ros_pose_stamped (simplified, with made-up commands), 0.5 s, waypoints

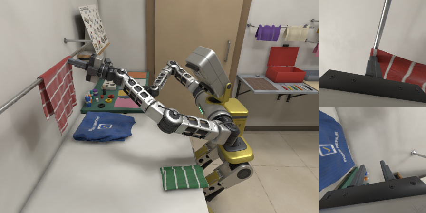R 564 -205 988, 100 2 -4, 4 1 100, 44. L 727 91 1274, 95 -6 31, 31 -2 -95, 0. Base. Camera 443 964 1526, -9 -87 -48, -100 9 2
right_pose: {position: {x: 0.5643, y: -0.2052, z: 0.9881}, orientation: {x: 0.503, y: 0.519, z: 0.493, w: 0.485}}
right_gripper: {position: 0.0440}
left_pose: {position: {x: 0.7266, y: 0.0914, z: 1.2745}, orientation: {x: -0.401, y: 0.427, z: -0.591, w: 0.554}}
left_gripper: {position: 0.0000}
base: {forward: 0.0000, left: 0.0000, turn_left: 0.000}

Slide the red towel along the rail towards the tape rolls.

right_pose: {position: {x: 0.5652, y: -0.2055, z: 0.9877}, orientation: {x: 0.504, y: 0.520, z: 0.492, w: 0.484}}
left_pose: {position: {x: 0.7276, y: 0.0591, z: 1.2745}, orientation: {x: -0.401, y: 0.427, z: -0.591, w: 0.554}}
base: {forward: -0.0004, left: 0.0000, turn_left: 0.000}
